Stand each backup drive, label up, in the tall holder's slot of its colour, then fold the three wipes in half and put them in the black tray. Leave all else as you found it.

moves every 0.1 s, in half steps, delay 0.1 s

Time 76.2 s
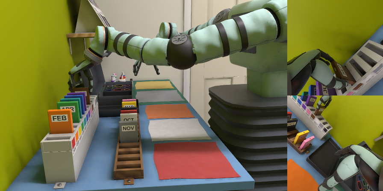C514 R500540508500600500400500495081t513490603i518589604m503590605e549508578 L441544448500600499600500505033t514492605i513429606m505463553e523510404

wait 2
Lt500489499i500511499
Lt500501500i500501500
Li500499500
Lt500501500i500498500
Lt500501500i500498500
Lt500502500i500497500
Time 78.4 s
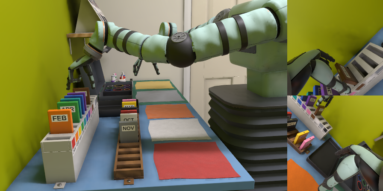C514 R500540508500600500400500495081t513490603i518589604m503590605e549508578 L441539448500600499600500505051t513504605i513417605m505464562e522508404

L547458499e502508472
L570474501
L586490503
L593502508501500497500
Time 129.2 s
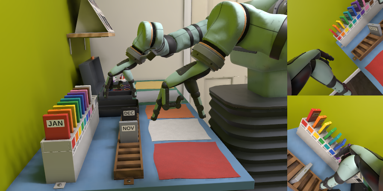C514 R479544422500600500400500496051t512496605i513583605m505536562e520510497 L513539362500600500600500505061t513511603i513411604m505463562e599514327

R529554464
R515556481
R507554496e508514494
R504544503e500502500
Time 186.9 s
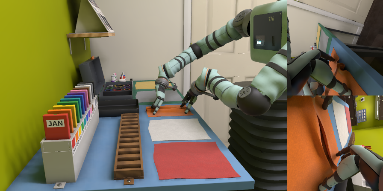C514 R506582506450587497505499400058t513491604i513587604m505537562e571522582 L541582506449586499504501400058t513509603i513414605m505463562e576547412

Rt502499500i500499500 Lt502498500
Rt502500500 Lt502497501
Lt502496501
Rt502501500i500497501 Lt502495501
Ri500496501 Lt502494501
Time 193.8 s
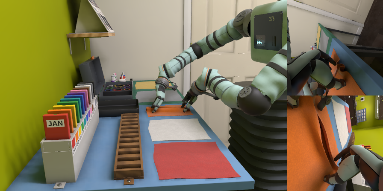C514 R506582506450587497504499400029t511510604i512567605m506537562e571522582 L541582506449586499504501400029t510489604i512432605m505463562e576547412

Rt504496500i502509500 Lt506506500i501494500
Rt504495500 Lt507507500i502493500
Ri502508500
Rt505495500i502509500 Lt507508501i501494501
Rt505494500 Lt507508501i501494501
hold
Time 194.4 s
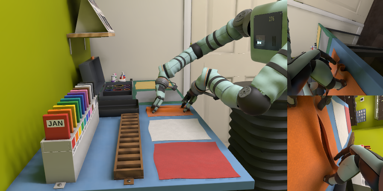C514 R506582506450587497505499400031t512509604i513570605m506537562e571522582 L541582507449586499504501400032t511491604i513429605m505463562e576547412

Rt505494501i501508500 Lt508509500
Rt505493501 Lt504498500i501501500
Lt503488499i501510500m500500498
Rt504497500 Lt503480497i501519498m500500497
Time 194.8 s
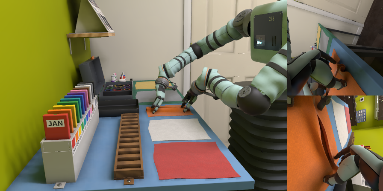C514 R506582506450587497505499400035t512508605i513576606m506537562e571522582 L541582507449586499504501400033t511491605i513426606m505463562e576547412

Rt502509499i500491500m500500499 Lt503479497i502521498
Rt502518498i500482500m500500497 Li502517498m500500497
Rt502522497i501477499 Lm500500497
Rt503520497 Lt500497500
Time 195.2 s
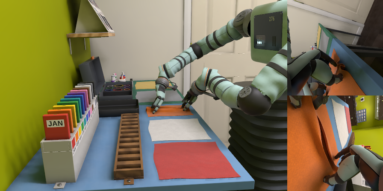C514 R506582506450587497505499400035t511509604i513576605m506537562e571522582 L541582507449586499504502400012t512475603i512437605m505463559e576547412

Rt502507499i502489499 Lt500504501i501504499m500501500
Rt501489502i502500500m499500502 Lt500515502i501496500m500500503
Rt500479503i501508500m499500503 Lt500523502i500489500m500500505
Rt500477502i501509500 Lt500524502i500488500
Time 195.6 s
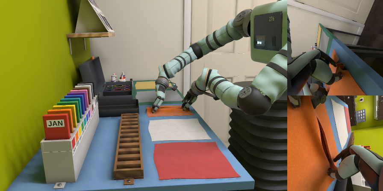C514 R506582505450587496505498400012t513526603i512565606m506537560e571522582 L541582507449586500504502400009t512472602i512438605m505464558e576547412

Rt501477501i501510500 Lt501523501i500487500
Rt502480499i501510499 Lt503519500i501490500
Rt504486498i502510499 Lt504516499i501492500
Ri502510499 L498504496t505512499
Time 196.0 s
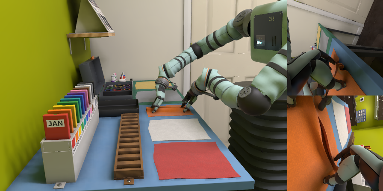C514 R506582506450587497505499400036t511504605i512569605m505537562e571522582 L541582507449586499504501400036t509494604i512427605m505463562e576547412

Rt504495499 Lt505507499
Rt503498500 Lt503497501i501504500
Rt503499501i502502501 Lt503485501i502514500m500500498
Rt501508502i501492501m500500499 Lt503476500i502522498m500500497
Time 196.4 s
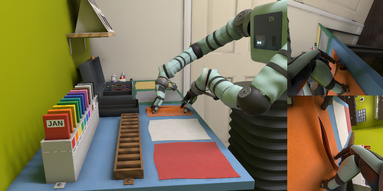C514 R506582506450587497505499400045t512498603i512575605m505537562e571522582 L541582507449586499504501400045t511502604i512425605m505463562e576547412

Rt501515502i501485500m501500497 Lt503474500i503523498
Rt502523500i502479498 Lt503480499m500500497
R500506500t503524499i503477497m500500497 Lt503489499i501510499m500500497
Rm500500498 Li500506499
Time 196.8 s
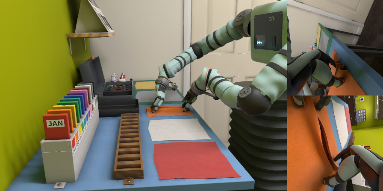C514 R506582506450587497505499400029t510509605i512564605m506537560e571522582 L541582507449586499504502400016t510481604i513442604m505463558e576547412

Rt503508499i501494499m500500499 Lt502501500i500501500m500501500
Rt503494500i500509501m500500502 Lt502510501i500490501m500501503
Rt502485501i499518502m500500502 Lt502517501i500482501
Rt503484501i500520502 Lt502519501i500480501m500501503
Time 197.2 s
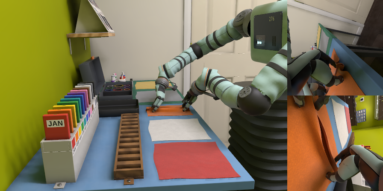C514 R506582506450587497505499400017t511518604i513557604m505536559e571522582 L541582507449586499504502400015t510481604i513442604m505464559e576547412

Rt503483500i500523501m500500502 Lt503518500i500479500m500499503
Rt503488499i501522499 Lt504514499i501484499
Rt503490499i502519498m500500502 Lt505512499i502488499
Rt504490499i502513498 Lt506511499
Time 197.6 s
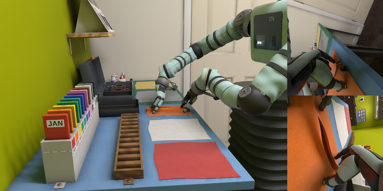C514 R506582506450587497505499400041t510504604i512579605m505536561e571522582 L541582507449586499504501400040t509495604i512421605m505464562e576547412

Rt505490499 Lt507512499i502494500
Rt506488499i501505499 Lt507511498i501494499
Ri501501500
Rt506489499i500501500 Lt507509499i501495499
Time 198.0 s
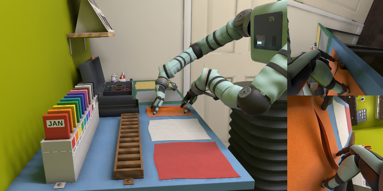C514 R506582506450587497505500400052t511498604i514588604m505537562e571522582 L541582506449586499504501400052t511505603i513416605m505464562e576547412

Rt506492498i500499500 Lt508506499
Rt506492498i500501500 Lt508505500
Rt506494498i500499500 Lt507505499
Rt506494499i500500501 Li501498500
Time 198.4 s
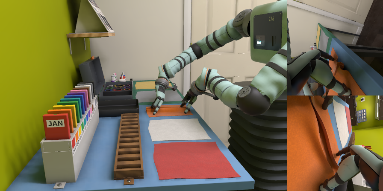C514 R506582506450587497505499400058t512491603i513588604m505537562e571522582 L541582507449586499504501400057t512508604i513413604m505464562e576547412

Rt507495499 Lt507506498i500498499
Ri500499501 Lt506503499
Rt506497499i500498500 Li500500499
Ri500499500 Lt506504499i500498499
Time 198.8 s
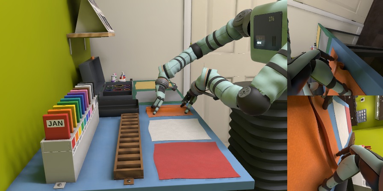C514 R506582506450587497505499400060t513489603i513588604m505537562e571522582 L541582507449586499504501400060t513511603i513413604m505464562e576547412

Ri500500499 Lt506503499
Lt506502499
Rt507498499
Ri500498501 Lt506501499
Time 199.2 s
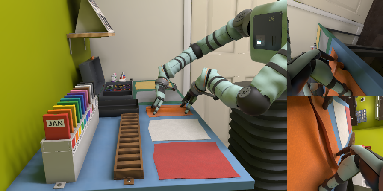C514 R506582506450587497505500400061t513489603i513588603m505537562e571522582 L541582507449586499504501400060t513511603i513413604m505464562e576547412

Rt507499499i500496501
Ri500493502 Lt505500500
Ri500492502 Lt504499500
Rt505500500i501491503
Rt506501500i501490503 Lt503498500
Rt502502500i501489502 Lt504498500
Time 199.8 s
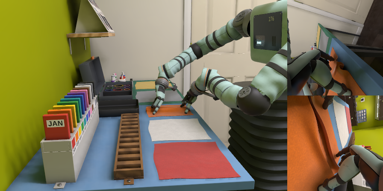C514 R506582506450587497505499400060t514488602i512585604m505537562e571522582 L541582506449586499504501400060t513510603i513412604m505464562e576547412

Rt503502500 Lt503498500
Rt503503501i501490502 Lt502497500
Rt503503501i502490502 Lt501497501
Rt502504501 Lt504497501
Rt504504501i503491502 Lt501496501
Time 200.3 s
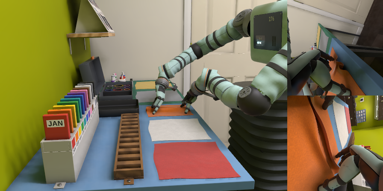C514 R506582506450587496505499400057t514489602i512581606m505537562e571522582 L541582506449586499504501400059t512510602i513412604m505464562e576547412

Rt504505501 Lt504496501
Rt504505501 Lt501495501i500499500
Rt502505501 Lt504495501
Lt501495501i501500500
Lt504496501
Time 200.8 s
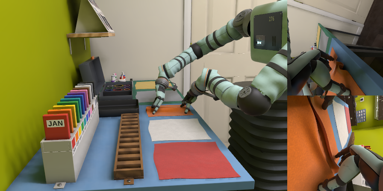C514 R506582506450587497505499400055t515492603i513581606m505537562e571522582 L541582506449586499504501400059t512508602i512411604m505464562e576547412

Rt503503500 Lt501496501
Rt504503500i503492501 Lt504497501i501502501
Lt501496501
Ri503493501 Lt504496501
Rt503504501 Lt501496501i501503501
Lt504497501
Rt502504501i502492502 Lt501496501
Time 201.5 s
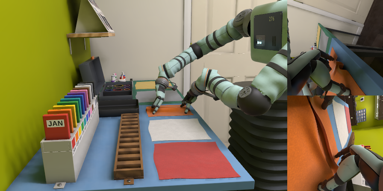C514 R506582506450587497504499400054t515492603i513581606m505537562e571522582 L541582506449586499504501400058t512508602i513411604m505464562e576547412

Ri502492501 Lt504497501i501503501
Rt502503500 Lt500496500
Ri502492501 Lt504496501i501504502
Lt500496501
Rt502503500 Lt504497501
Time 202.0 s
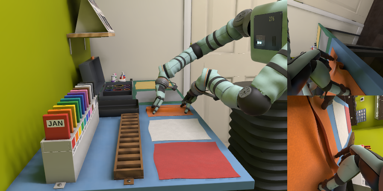C514 R506582506450587497504499400053t515492603i513580606m505537562e571522582 L541582506449586499504501400057t512507602i513412604m505464562e576547412

Rt502504501 Lt501497501
Rt503504501 Lt504497501
Lt501497501
Rt502504500 Lt504497501
Rt502503500 Lt501497501i502502501
Lt504497501
Rt504503500 Lt502497501
Rt503503501 Lt504497501
Lt504497500
Lt503497500i501502501
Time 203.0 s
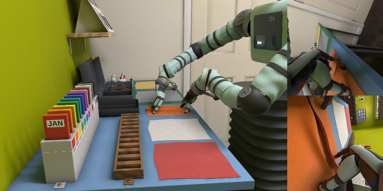C514 R506582506450587497504499400053t515493603i513580606m505537562e571522582 L541582506449586499504501400057t513508603i513413605m505464562e576547412

Rt502503500
Lt502497501
Lt504497501
Lt502497501
Rt503503501 Lt504497501
Lt502497501
Lt504497501
Rt501506502i501488502 Lt502497501
Rt502501499i501493501 Lt504499500i501500500
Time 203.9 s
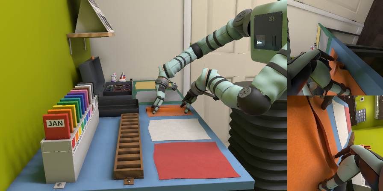C514 R506582506450587497504499400052t515493603i513580606m505537562e571522582 L541582506449586499504501400057t512507603i513413604m505464562e576547412

Rt502500499i501494501 Lt502499500
Ri502496501 Li501499500
Rt503501500i502496501
hold
Rt504501500i502497500 Lt504499500i501499500
Ri502498500 Lt501499500i501498500
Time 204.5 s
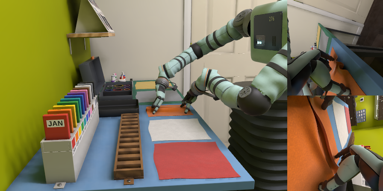C514 R506582506450587497505499400053t514493602i513580606m505537562e571522582 L541582506449586499504501400057t512507602i513412604m505464562e576547412

Lt504499500
Lt501499500
Ri502498501 Lt504499500i502498499
Lt501499500
Lt504499500i502497499
Rt503501500 Lt501499500
Lt504499501
Lt501499501i501496499
Ri503499500 Lt504499501
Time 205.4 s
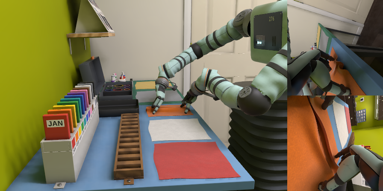C514 R506582506450587497505499400053t515493602i513580606m505537562e571522582 L541582506449586499504502400057t512507602i513412604m505464562e576547412

Lt501499500
Ri503500500 Lt504499500i501497499
Lt502499500
Ri502499500 Lt504499500
Lt501499500i501500500
Lt504499500
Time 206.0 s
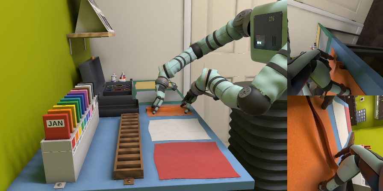C514 R506582506450587497504499400053t515493602i513581605m505537562e571522582 L541582506449586499504501400058t512507602i513409603m505464562e576547412

Ri502498501 Lt501499500
Ri502497501 Lt504499500i501501500
Lt501499500
Ri502496501 Lt504499501i501502501
Lt501499500
Lt504499500i501503501
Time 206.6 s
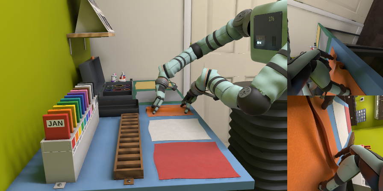C514 R506582506450587497504499400053t515493602i513581606m505537562e571522582 L541582506449586499504501400059t512508602i513409603m505464562e576547412

Ri502496501 Lt501498500
Ri502495501 Lt504499501i500503501
Lt501498501
Lt504498501
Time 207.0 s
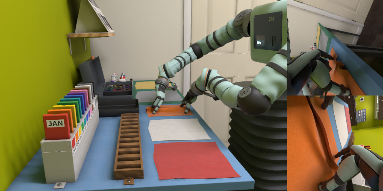C514 R506582506450587497504499400053t515493602i513581606m505537562e571522582 L541582506449586499504501400059t512508602i513410603m505464562e576547412

Lt502498500i501504501
Lt504499500i501505501
Ri502495501 Lt501498500i501506501
Lt504499501i501506502
Lt501498500i501506502
Ri502494501 Lt504498500i501508502
Lt501498500i501508502
Lt504499500i501509502
Lt501499500i501509502
